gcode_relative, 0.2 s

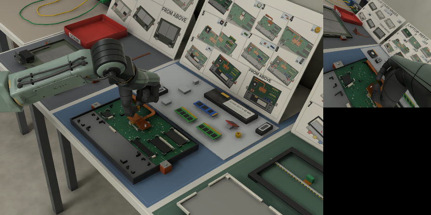R 556 2 36, 2 0 -100, 72 70 1, 2, tips 22 41 128, 25 69 131, 8 54 76, -14 51 68. Base. Camera 351 -1024 790, 21 79 -58, 96 -27 -3

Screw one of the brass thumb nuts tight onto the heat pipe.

G91 G1 X-9.6 Y-2.7 Z-2.2 A0.0 B-0.1 C1.0 S0.0
